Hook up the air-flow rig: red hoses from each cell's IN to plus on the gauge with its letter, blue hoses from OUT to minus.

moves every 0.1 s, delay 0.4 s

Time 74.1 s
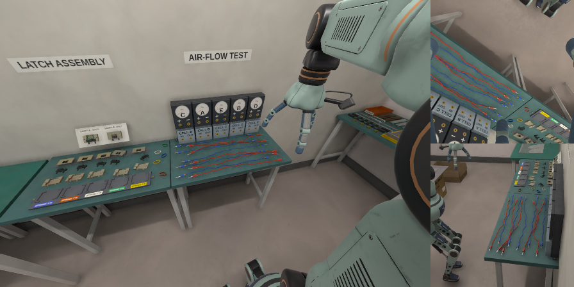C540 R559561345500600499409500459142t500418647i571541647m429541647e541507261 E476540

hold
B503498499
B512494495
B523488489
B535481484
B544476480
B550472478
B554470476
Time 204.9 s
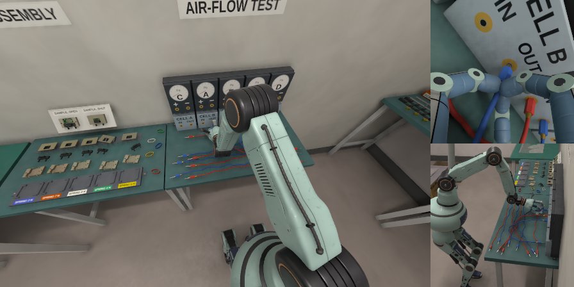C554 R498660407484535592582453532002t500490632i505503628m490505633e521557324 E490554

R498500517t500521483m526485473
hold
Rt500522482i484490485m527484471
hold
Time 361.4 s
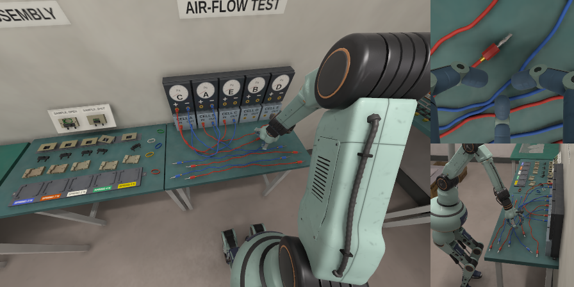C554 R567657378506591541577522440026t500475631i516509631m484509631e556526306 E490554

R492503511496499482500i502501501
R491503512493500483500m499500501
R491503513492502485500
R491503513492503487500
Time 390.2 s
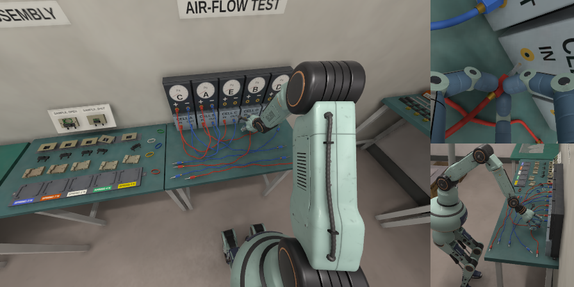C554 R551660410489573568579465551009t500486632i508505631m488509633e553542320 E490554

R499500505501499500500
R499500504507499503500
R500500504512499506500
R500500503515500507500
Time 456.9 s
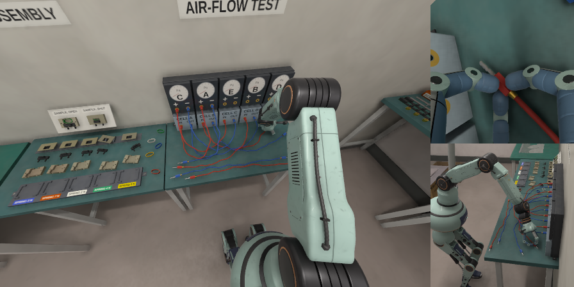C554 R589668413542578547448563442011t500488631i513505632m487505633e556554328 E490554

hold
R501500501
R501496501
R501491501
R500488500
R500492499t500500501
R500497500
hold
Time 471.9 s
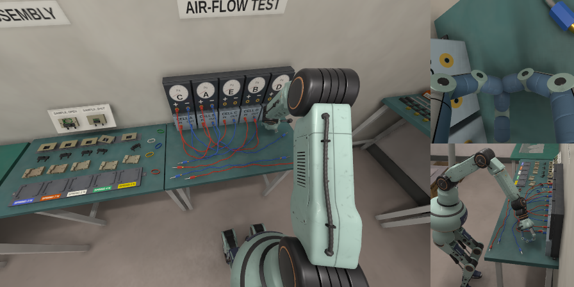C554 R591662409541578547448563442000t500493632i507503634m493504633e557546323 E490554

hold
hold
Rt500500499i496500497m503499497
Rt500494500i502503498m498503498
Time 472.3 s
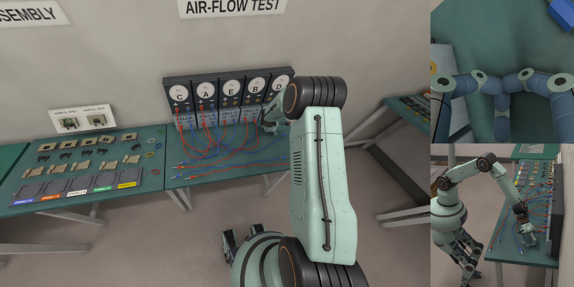C554 R592668410542578546448562442000t500493632i507503634m493504633e557552327 E490554

R500501500t500487501i509507499m491507499
Rt500485502i512508500m488508500
R500500500t500489501
Rt500495500i508505501m491505501
Rm494503501
Ri504502500
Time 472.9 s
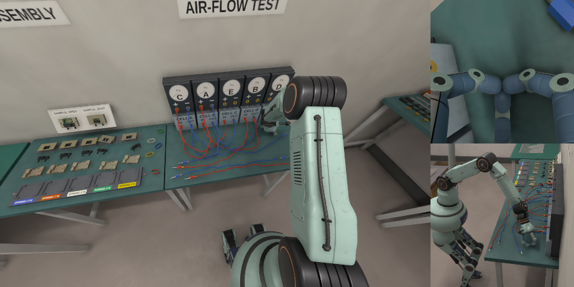C554 R592668410542578546448563442006t500488632i509506632m491506632e557552327 E490554

Rt500501500
Ri502501501m498501501
R500499500
R500492500m499501501
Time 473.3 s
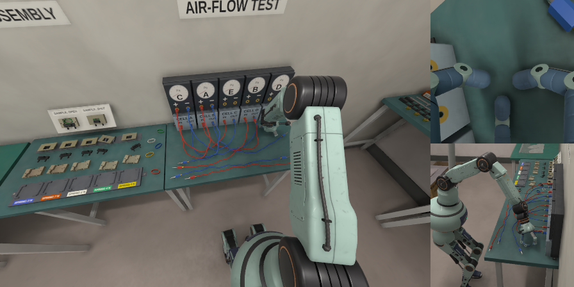C554 R592668410542578546448562442028t500477633i518511632m481511632e557552327 E490554

R500486499i500500501m501500501
R501484493i498499500m502499500
R503485488
R503485487
R502488490
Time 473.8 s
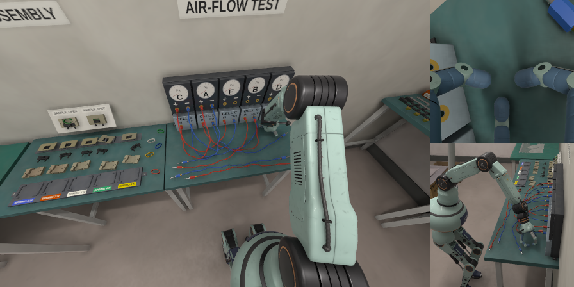C554 R592666410542578546448562441030t500478633i521512633m479512633e557551326 E490554

R501494494m501500500
hold
hold
hold
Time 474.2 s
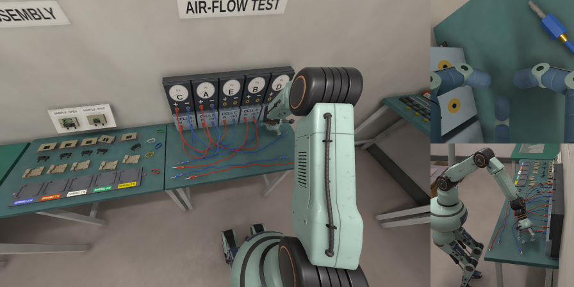C554 R592659406542578546448563442028t500478633i519511633m481511633e557544322 E490554

R496492501501499500500
R491484501502499501500
R488482498503503503500
R488485495503507506500
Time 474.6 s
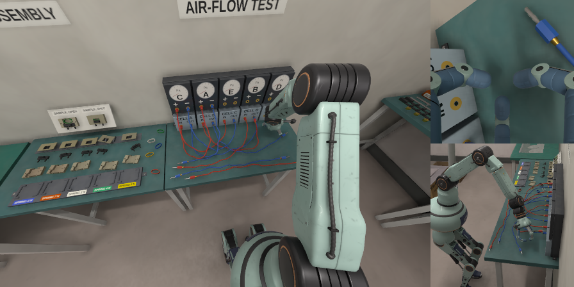C554 R593658405542578546448563442027t500478633i519511633m481511633e557543321 E490554

R489488495503510508500
R491492495502513510500
R493494496502515511500
R494495496503515512500
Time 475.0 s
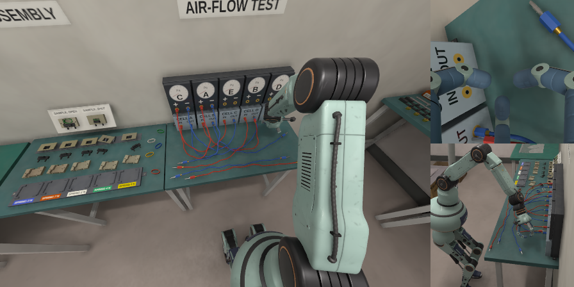C554 R589652404541578548445563445027t500478633i519511633m481511633e556539318 E490554

R495496496503514511500
R495496495503514511500
R495496496503515512500
R495496496503515512500
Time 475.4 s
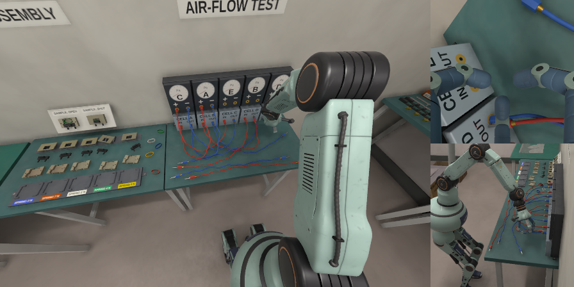C554 R585649402538582543427555460027t500478633i519511633m481511633e555535315 E490554

R495497497502514512500
R495497498502514512500
R495496498503514511500
R495496498503514511500
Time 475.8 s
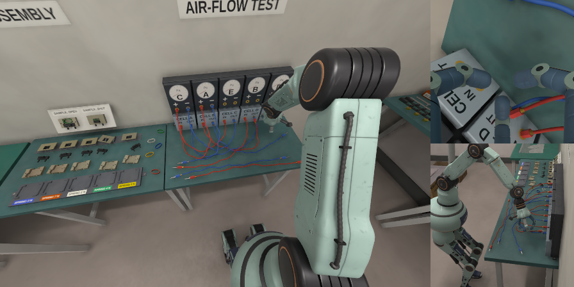C554 R582647400532586540411542480027t500478633i519511633m481511633e555533313 E490554

R496497498502514512500
R496497499502514513500
R496497500503514512500
R495497500503514512500
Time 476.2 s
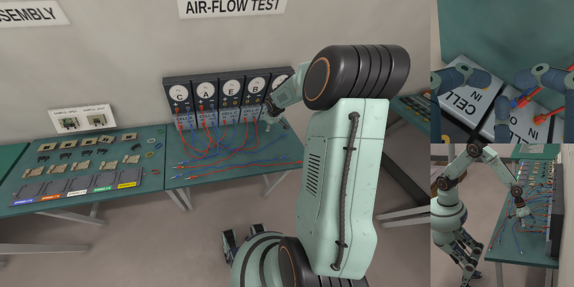C554 R580646399525589538404526501027t500478633i519511633m481511633e555532312 E490554

R495497500503514512500
R495497500503513512500
R496497500502513512500
R496497501502514513500
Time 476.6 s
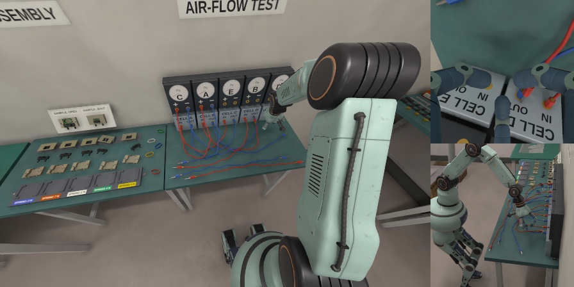C554 R577645398516591537403508523027t500478633i519511633m481511633e557531311 E490554

R495497502502514513500
R495497502503514512500
R496498501503513512500
R496498501502513512500
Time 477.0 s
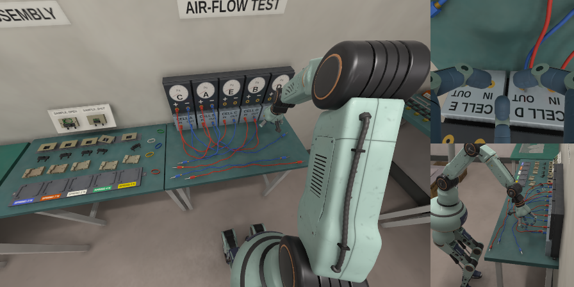C554 R575643398507592538410490542027t500478633i519511633m481511633e558530310 E490554

R496498502502514512500
R496498502502514512500
R496498502502513513500
R496498502503513512500
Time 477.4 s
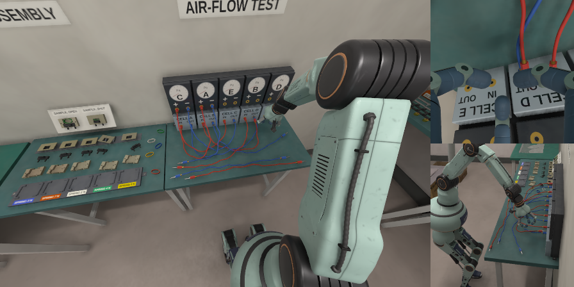C554 R572642399498591541424472558027t500478633i519511633m481511633e559529309 E490554

R496498503503514512500
R496498503502514512500
R496498503502514513500
R496498503502514513500
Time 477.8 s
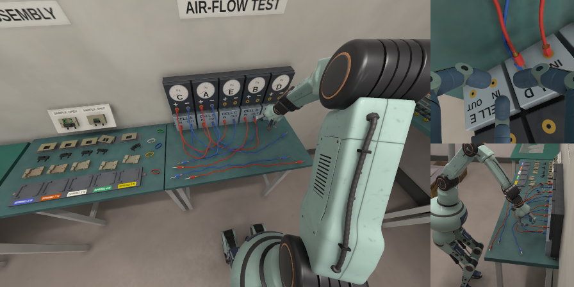C554 R570641401490588546444457571027t500478633i519511633m481511633e560529308 E490554

R496498503502513512500
R495498503502513511500
R495498503502514512500
R495498503502514512500
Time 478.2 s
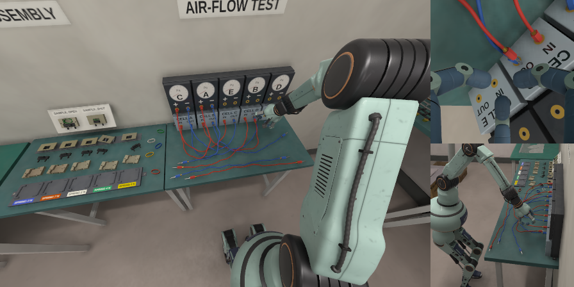C554 R568640402484584551469446579027t500478633i519511633m481511633e561529308 E490554

R496499504502514512500
R495499504502514512500
R495499504502515512500
R494499504502514512500
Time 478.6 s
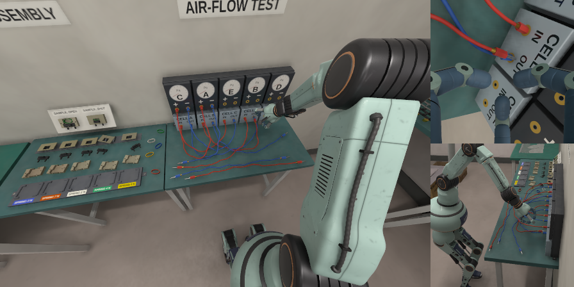C554 R566639404481579557496441581027t500478633i519511633m481511633e561528308 E490554

R494499505502514512500
R494500505502515512500
R494502505501514511500
R494503505501514511500
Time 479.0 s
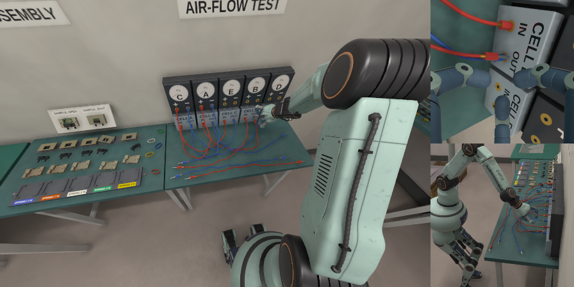C554 R564638406480574564524440577027t500478633i519511633m481511633e561529308 E490554

R495504505501514511500
R495506505501515511500
R496508504501515511500
R497510504500515510500
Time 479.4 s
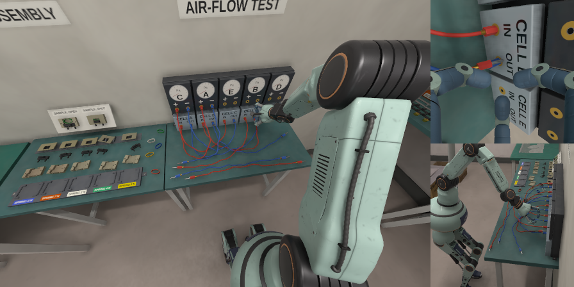C554 R561638408482569570549445568027t500478633i519511633m481511633e560529309 E490554

R499510503500513509500
R499511503500511507500
R499513503499507505500
R499514503
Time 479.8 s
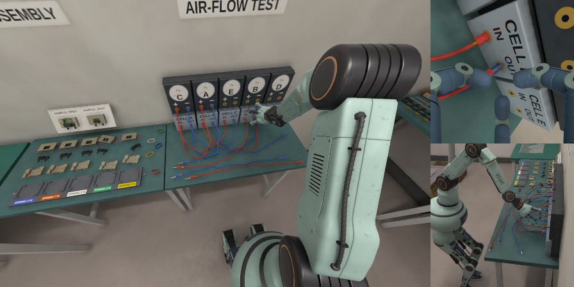C554 R560641411486566574571455553027t500478633i519511633m481511633e558531311 E490554

R500510502499501500500
hold
hold
hold
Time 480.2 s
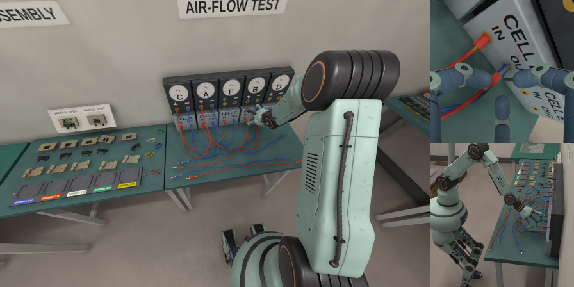C554 R559646412490565575582463543027t500478633i519511633m481511633e557534314 E490554

R504503505501499500500t500501500i498499499m502499499
R508506509502499500500t500503498i495497497m505497497
R509509510502499501500t500501499i498499499m502499499
R508511508502499501500t500503499i496498498m504498498
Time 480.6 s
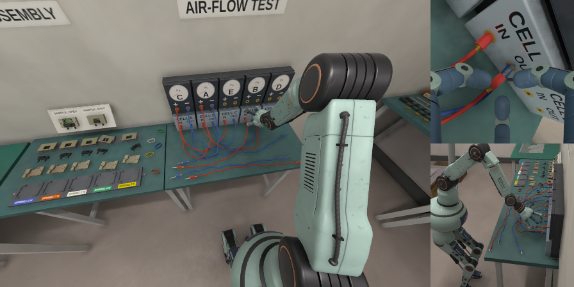C554 R559648413491566575582462543027t500478633i519511633m481511633e557536316 E490554

R506513505502499500500t500500501i500500501m500500501
R503513503500499500500t500502499i497499499m502498499
R501511502t500499501i502501502m498501502
R500511500t500504501i497498501m503498501
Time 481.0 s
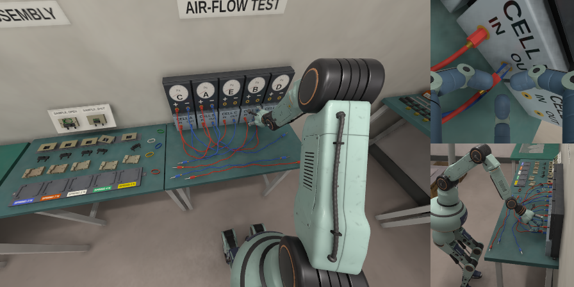C554 R562651416489564576582462543021t500480631i516509631m484509631e558539318 E490554

R499507500t500499501
R500504500
R501502500i496498500m504498500
Ri496498500m504498500
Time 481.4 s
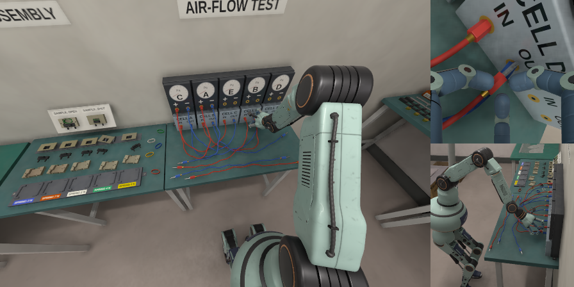C554 R564656417488564576581462544019t500481632i515509632m485508632e560544321 E490554

R500501500i496498500
Ri496498500m504497500
R500498501i496498500m504497500
R500494501i500500501m504497500
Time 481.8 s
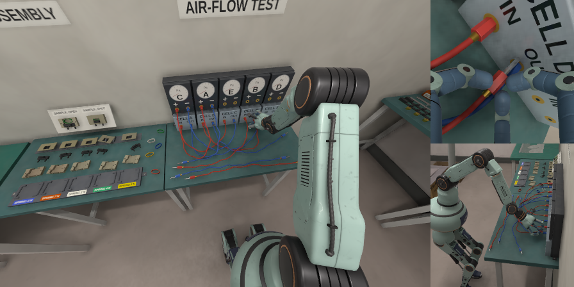C554 R563657417488564576581462544015t500480633i511507632m489507632e560545322 E490554

R500490500t500502500i500499500m501499499
R500487500t500504499i498498498m503498497
Rt500506497i495497496m505497495
R500497500
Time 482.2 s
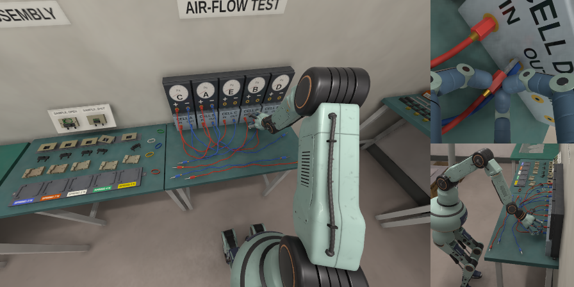C554 R563657417488564576581462544010t500479633i507504633m492505633e560545322 E490554

Ri496499498m505495496
Rt500504498
Ri497499499
Rt500505498i496499498m505494496
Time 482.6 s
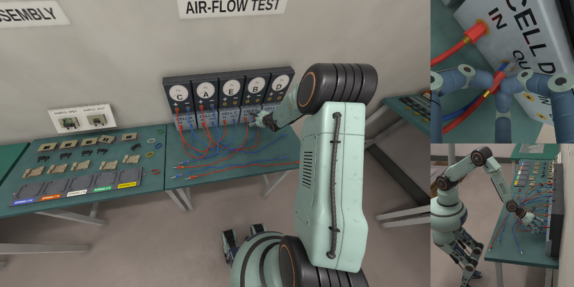C554 R563653417488564576581462544007t500481633i506503631m492506633e560542320 E490554

R505498496499501500500t500506497i496498497m506494495
R510496493497502501500
R511496492495502503500i496499497
R511496493494503504500m505493495
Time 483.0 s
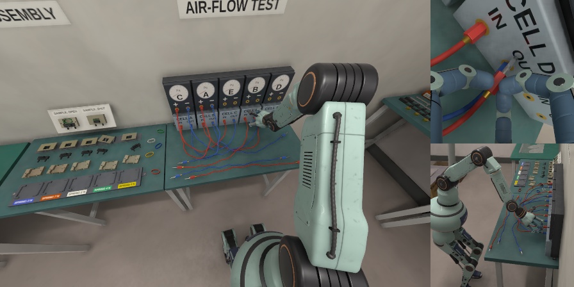C554 R564653417488564576581462544006t500481633i505502631m493506633e560542320 E490554

R512498494492504503500
R512500496491504503500
R512502497491505502500
R511503498492506500500
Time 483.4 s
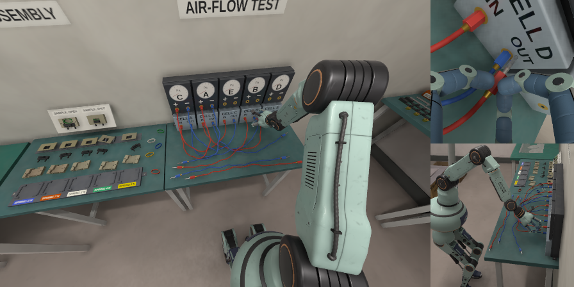C554 R567652414488567573584467544006t500482633i505501630m493507633e561540319 E490554

R510503498493507498500
R509504499494507498500
R509505499494507497500
R509505500495507496500
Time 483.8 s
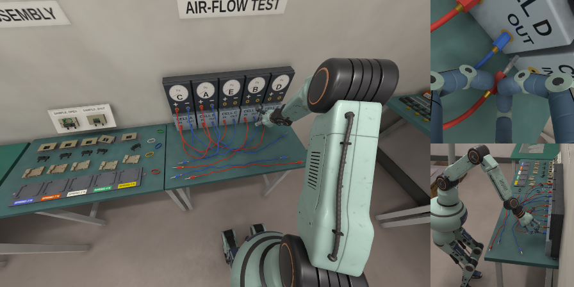C554 R572652412490576564587476542005t500482633i505501630m493507633e563539317 E490554

R509505500497507496500
R508506500499507496500
R508506500500507496500
R508507500501507496500
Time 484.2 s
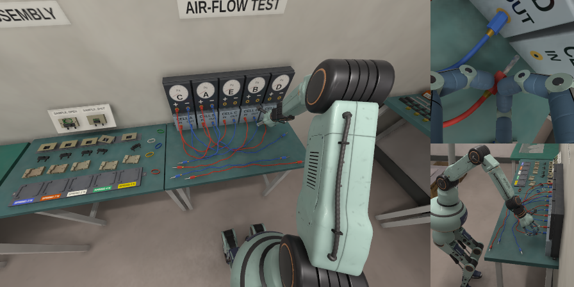C554 R576655411499582557590476535005t500482633i505501630m493507633e563540318 E490554

R508507500502507497500
R509508500502507498500
R509510500503505498500
R507511500505504500500
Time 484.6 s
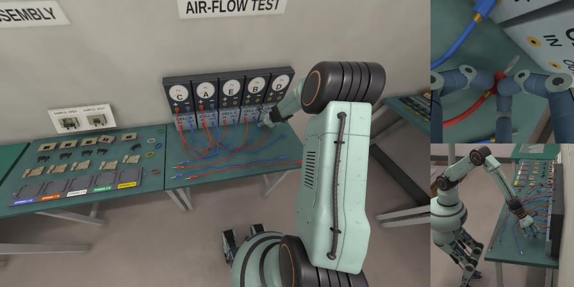C554 R580657411510582556592471526005t500482633i505501630m493507633e562541319 E490554

R504511501505503501500m504492495
R502512501504502502500
R501513502502501502500
R501511502
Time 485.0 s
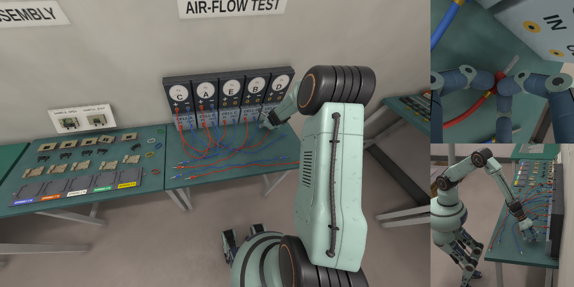C554 R584661411518580557593468516005t500482633i504501630m493507633e561544321 E490554

R501508501
hold
hold
Rt500505497i497500499m503495497
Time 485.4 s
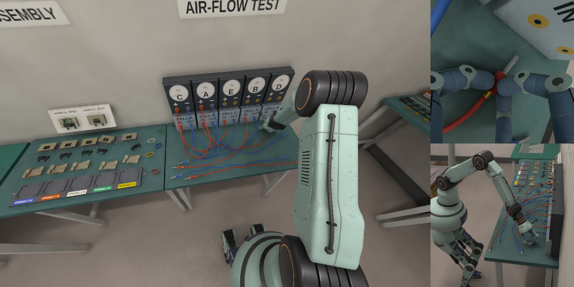C554 R586666412518578560594469512005t500482633i504500630m493507633e562547323 E490554

Rt500502499i499500500m501498499
Rt500499500i501501500m499500500
Rt500496500i503502500m497502500
Rt500494500i505503500m496503500
Rt500491500i512508502m490505500
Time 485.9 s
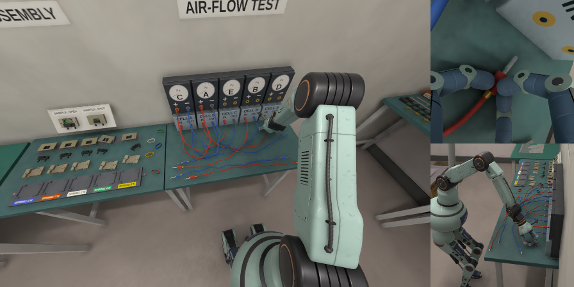C554 R586668412518578560594469512005t500482633i504500630m493507633e563549324 E490554

Rt500496500i511508502m490503500
Rt500502500i509507502
Rm496500500
Rm499500500
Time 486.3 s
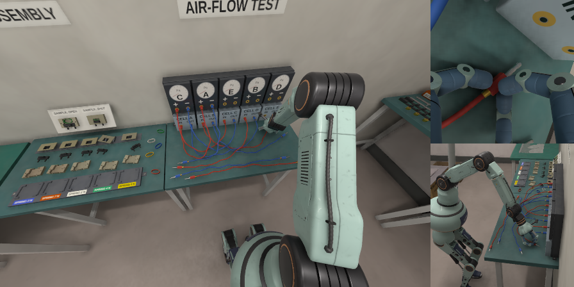C554 R586668412518578559594469512011t500479633i506502630m491508633e562549324 E490554

hold
hold
R500498500
R500491500
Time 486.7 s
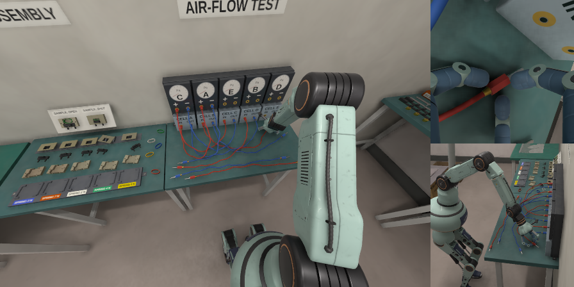C554 R586668412518578559594469512027t500477633i517509632m482511633e563549324 E490554

R499484500
R495484498
R490488496499500500500
R488491496
R488492496499500501500
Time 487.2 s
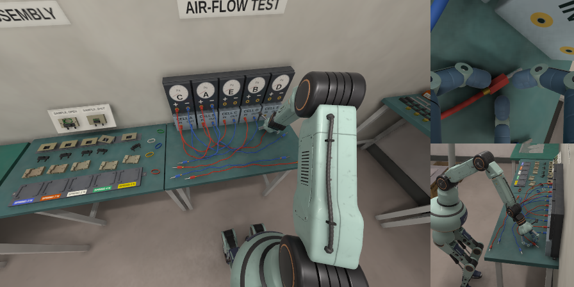C554 R586666412518578560594469512027t500478633i518510632m481511633e562548324 E490554

R492495497
hold
hold
hold
